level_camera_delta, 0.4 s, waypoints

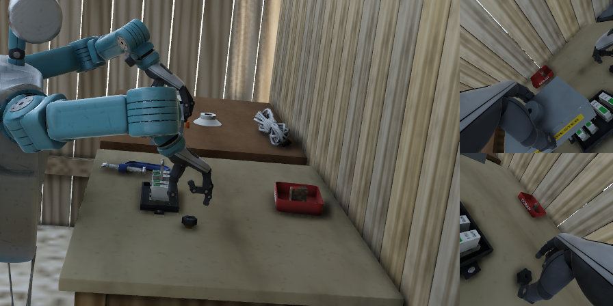R -32 567 1692, 0 100 -1, 95 0 32, 43, tips 15 7 124, 15 87 125, 6 43 74. L -116 429 1950, 1 100 0, -100 1 -9, 75, tips 15 -2 125, 21 -92 126, 4 -92 125. Camera 1511, 3 25 97, 99 -11 0

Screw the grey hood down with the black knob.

R504515492500459499501t500500500i500500500m500500499 L502529417500500500485t502466497i499522499m501512499
